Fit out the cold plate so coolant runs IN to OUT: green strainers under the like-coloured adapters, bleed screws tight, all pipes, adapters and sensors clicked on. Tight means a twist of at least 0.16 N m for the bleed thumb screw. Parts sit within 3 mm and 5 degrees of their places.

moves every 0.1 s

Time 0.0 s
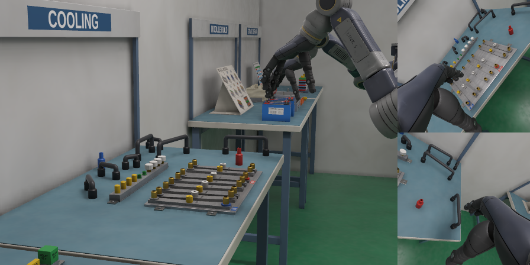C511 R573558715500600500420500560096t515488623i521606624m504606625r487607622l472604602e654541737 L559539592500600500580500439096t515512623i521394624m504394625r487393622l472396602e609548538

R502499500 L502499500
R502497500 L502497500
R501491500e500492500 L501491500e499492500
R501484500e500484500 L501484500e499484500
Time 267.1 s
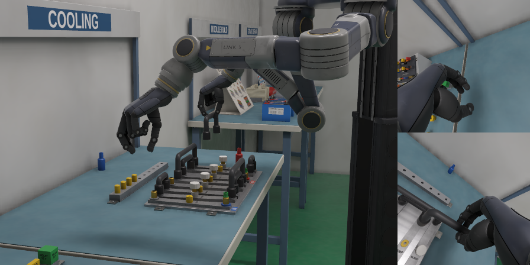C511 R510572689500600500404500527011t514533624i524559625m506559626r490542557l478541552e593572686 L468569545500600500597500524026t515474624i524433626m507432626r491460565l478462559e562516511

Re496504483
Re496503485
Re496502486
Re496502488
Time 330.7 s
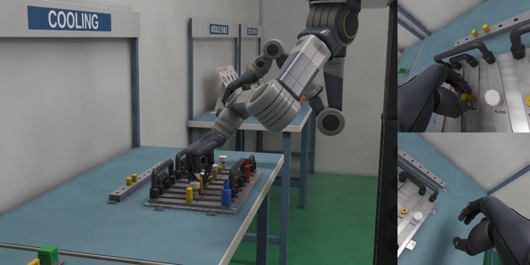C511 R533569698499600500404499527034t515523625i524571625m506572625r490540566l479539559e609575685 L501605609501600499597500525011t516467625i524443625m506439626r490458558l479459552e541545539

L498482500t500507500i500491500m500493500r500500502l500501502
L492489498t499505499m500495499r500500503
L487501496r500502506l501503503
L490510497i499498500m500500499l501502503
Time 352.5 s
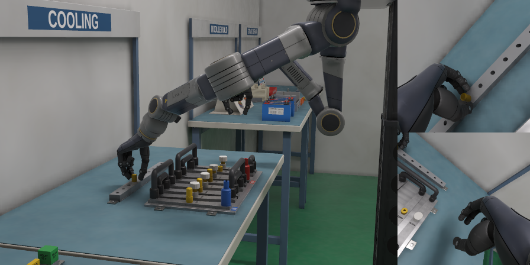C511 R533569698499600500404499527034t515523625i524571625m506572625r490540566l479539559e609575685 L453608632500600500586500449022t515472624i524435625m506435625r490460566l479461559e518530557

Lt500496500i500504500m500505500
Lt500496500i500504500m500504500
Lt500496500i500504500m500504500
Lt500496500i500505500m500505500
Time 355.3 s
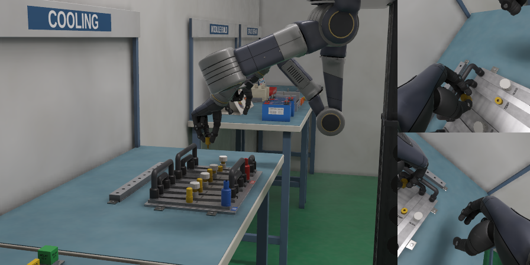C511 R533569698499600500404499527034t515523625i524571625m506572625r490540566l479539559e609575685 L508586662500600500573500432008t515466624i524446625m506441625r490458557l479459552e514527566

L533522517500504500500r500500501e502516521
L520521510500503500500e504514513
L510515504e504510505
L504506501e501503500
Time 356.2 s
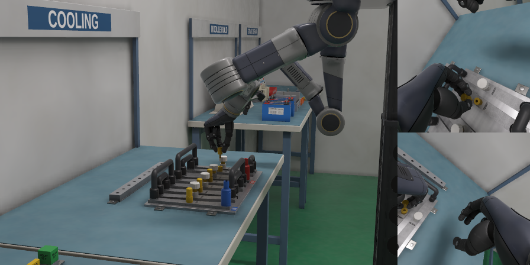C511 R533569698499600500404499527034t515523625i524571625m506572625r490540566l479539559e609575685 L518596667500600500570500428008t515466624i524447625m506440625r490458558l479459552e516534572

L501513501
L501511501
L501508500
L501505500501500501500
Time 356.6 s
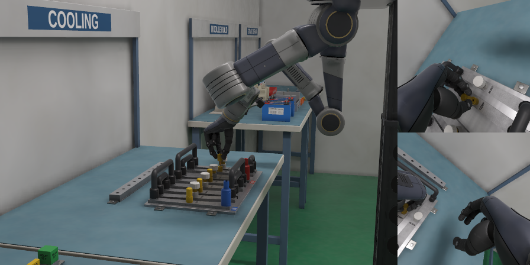C511 R533569698499600500404499527034t515523625i524571625m506572625r490540566l479539559e609575685 L518601668500600500570500428008t515466624i524447625m506440625r490458558l479459552e517537573

L500505500
L501506499
L501507499
L500507500e500500502
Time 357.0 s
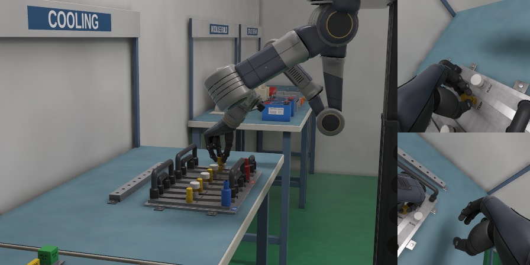C511 R533569698499600500404499527034t515523625i524571625m506572625r490540566l479539559e609575685 L518604668499600501569501428008t515466624i524447625m506440625r490458558l479459552e518538572

L501504500
hold
hold
hold
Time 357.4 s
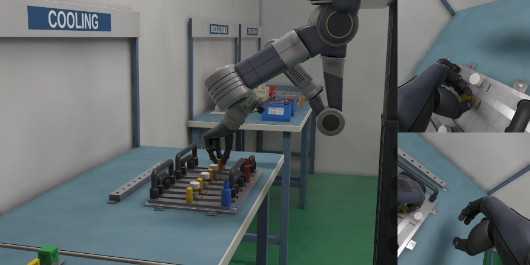C511 R533569698499600500404499527034t515523625i524571625m506572625r490540566l479539559e609575685 L518605668499600501570501428008t515466624i524447625m506440625r490458558l479459552e518538573

L500499499500499500500t500498499i500500499m500502499
Lt500499500i500501500m500501500
Lt500501500i500498500m500498500
L501498500t500503500i500497500m500497500
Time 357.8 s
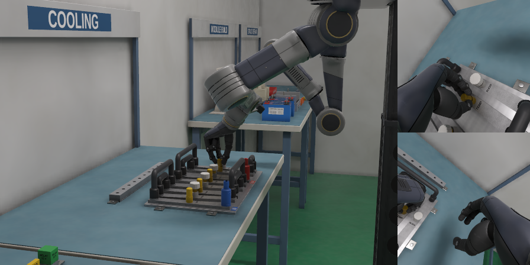C511 R533569698499600500404499527034t515523625i524571625m506572625r490540566l479539559e609575685 L517605668499600501570501429009t515467624i524446625m506440626r490458558l479459552e518538573

L500490500t500504500i500495500m500496500
L499483501500501500500t500506500i500489500m500494500r500500502l500500502
L494489505t500503500m500496500r500502503l500501504
L490502509r500502504
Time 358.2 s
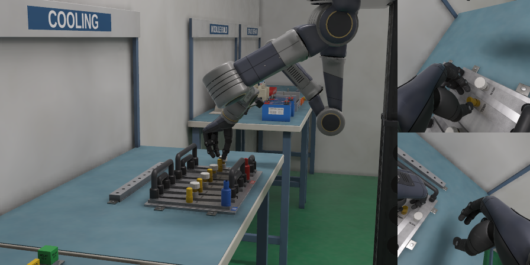C511 R533569698499600500404499527034t515523625i524571625m506572625r490540566l479539559e609575685 L516600669500600501570501428022t515473624i524436625m506434625r490458560l479460554e517536573

L492511508r500502504l500500503
L497513503l500500502
L499514499r500500502e501503502
L499513498t502495500r500500502l500500501
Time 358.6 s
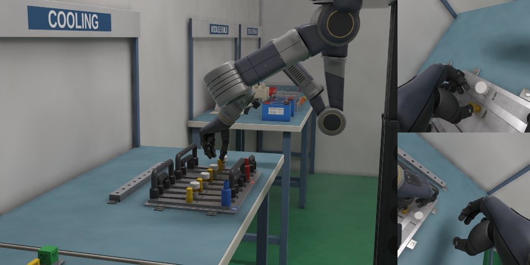C511 R534569698499600500404499527034t515523625i524571625m506572625r490540566l479539559e609575685 L514602671500600501569500428027t513476624i524434625m506434625r490460564l478460558e517536576

L498505499t503494500l500500501
L500499498
L507499493t502494500
L513502488t501494500l501501501
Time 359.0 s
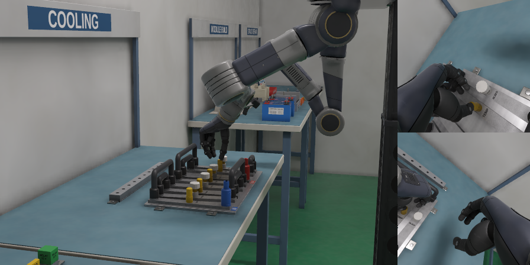C511 R533569699500600500404499527034t515523625i524571625m506572625r490540566l479539559e608576685 L514601670500600500570500428025t515474625i524434625m506434625r490460566l478460559e517536574

L512507490t501497500
L506511495t500501500
L502509499t499503500
hold
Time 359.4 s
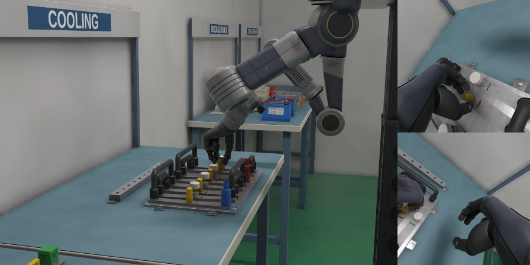C511 R533569698499600500404499527034t515523625i524571625m506572625r490540566l479539559e609576685 L518605667500600501570501428022t516471624i524434625m506434625r490460566l479461559e519539572

hold
hold
L501499499t500495500i500503501m500504500
Lm500505500
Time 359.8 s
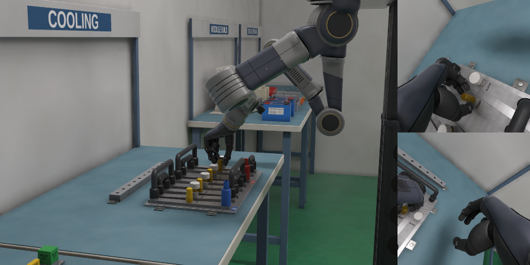C511 R533569698499600500404499527034t515523625i524571625m506572625r490540566l479539559e609575685 L518605667500600501570501428022t515471624i524435625m506434625r490460566l479461559e519539572

Lt500495500i500505500m500505500
Lt500495500i500507500m500505500
Lt500496500i500506500m500505500
Lt500495500i500506500m500501500
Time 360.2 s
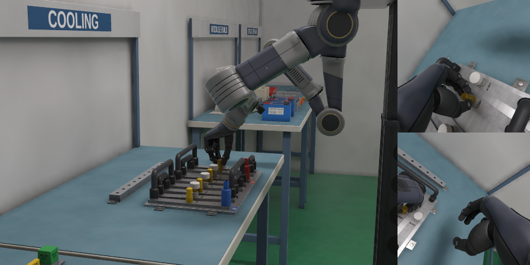C511 R533569698499600500404499527034t515523625i524571625m506572625r490540566l479539559e609575685 L518605667500600501570501428011t515466625i524441626m506440626r490460566l479461559e519539572

Lt500500499i500507499
hold
Lt500493498i499503499m500505498r500499500
Lt501487497i498503498m500507497r500500497l500500498
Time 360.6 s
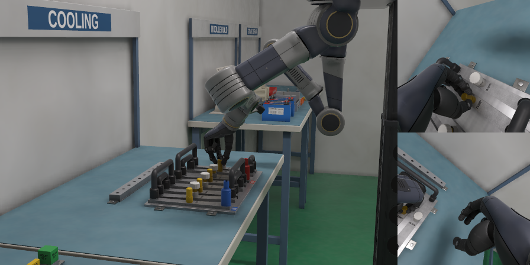C511 R533569698499600500404499527034t515523625i524571625m506572625r490540566l479539559e609575685 L518605667500600501570501428007t515466624i524445626m506441626r490460566l479461559e519539572

Li498503498l501500497
L501498499r500500497
L501497500i499505498r500500497l501499497
L500497500m500507497r500500497
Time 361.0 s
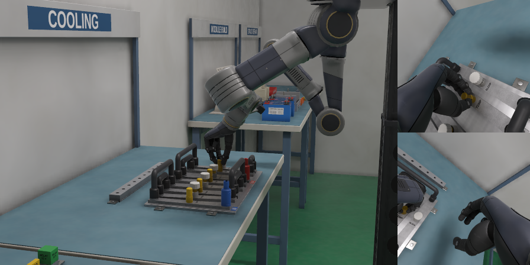C511 R533569698499600500404499527034t515523625i524571625m506572625r490540566l479539559e609575685 L518605667500600500570500428007t515464625i524444625m506440626r490460562l479460555e519539572

Lt501488496i499506498m500508497r500500497l500500498
L501497500t501486495i498507498m500509497r500500497l500500498
Lt501485495l500500498
Lt501489496i499505498m499507497
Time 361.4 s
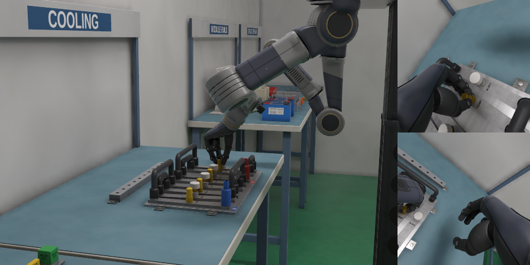C511 R533569698499600500404499527034t515523625i524571625m506572625r490540566l479539559e609575685 L518605667500600500570501428006t515464625i524445626m507440626r491460558l479460553e519539572

L501497500500499500500t500496499i500502499m500502499r500500501l500500501e498497502
Lt500501500i500499500m500499500e498497502
Lt500502500i500497500m500498500
L501497499t500503500i500496500m500497500
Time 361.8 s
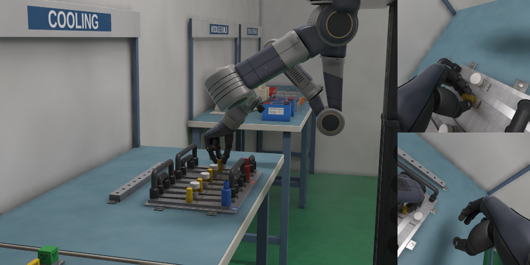C511 R533569698499600500404499527034t515523625i524571625m506572625r490540566l479539559e609575685 L518604667500600501570501429011t515467625i524443625m506438626r491460560l479460554e518538572

L501491499500501500500t500504500i500495500m500496500
L502483499t500506500i500491500m500493499r500500502l500500502
L505471498m500497499e493487500
L511463497r500500502e491483500
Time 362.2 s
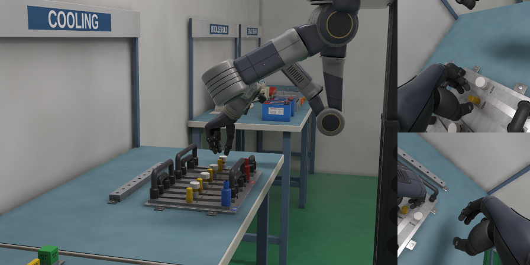C511 R533569698499600500404499527034t515523625i524571625m506572625r490540566l479539559e609575685 L519595667500600501570501428024t515472625i524434625m506433626r491461561l478460556e517535572

L520461495i499499500r500500502l500500502
L529465493499500500500r500500502
L535473491r500500502l500500502
L537481490r500500502l500500502e499500510
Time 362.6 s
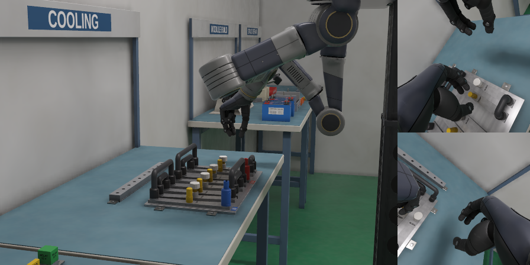C511 R533569698499600500404499527034t515523625i524571625m506572625r490540566l479539559e609575685 L532581664500600500570500428024t515473625i523434625m506434625r491461564l478460558e515532573

L531491491e499501509
L521498494r499499502l501501501
L511501497
hold
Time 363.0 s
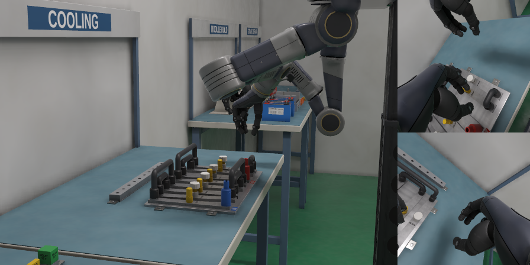C511 R533569698499600500404499527034t515523625i524571625m506572625r490540566l479539559e609576685 L539580661500600500570500428024t515473625i523434625m506434625r490460566l479461559e515533576

hold
hold
hold
hold
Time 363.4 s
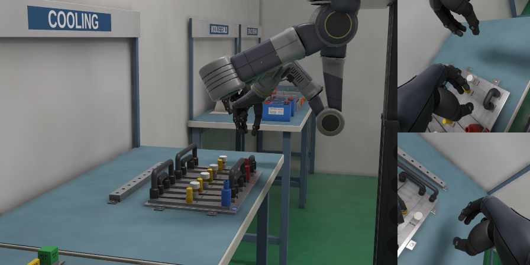C511 R533569698499600500404499527034t515523625i524571625m506572625r490540566l479539559e609576685 L539580661500600500570500428024t515473625i523434625m506434625r490460566l479461559e515533576

L501500500
hold
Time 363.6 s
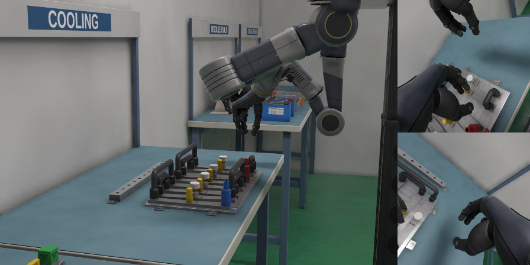C511 R533569698499600500404499527034t515523625i524571625m506572625r490540566l479539559e609576685 L539580661500600500570500428024t515473625i523434625m506434625r490460566l479461559e515533576

hold
L501500499
done
